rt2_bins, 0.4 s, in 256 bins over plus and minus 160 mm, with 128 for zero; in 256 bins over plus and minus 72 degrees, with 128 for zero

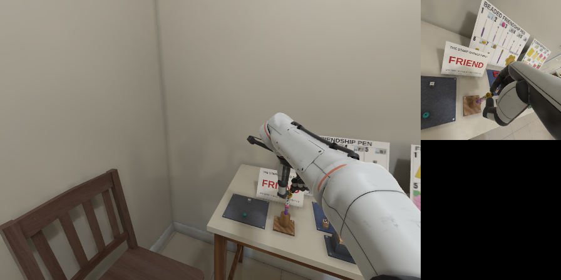R 604 -75 144, -2 0 -100, 61 -79 -1, 6, tips 24 47 155, 25 87 157, 9 62 104, -14 57 94, -31 55 85. Base. Camera 34 164 540, 94 8 -32, 8 -100 0

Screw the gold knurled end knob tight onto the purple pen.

0 129 127 128 128 128 183 244 128 128 128 128 128 128 128 128 128 128 128 128 128 128 128 128 128 128
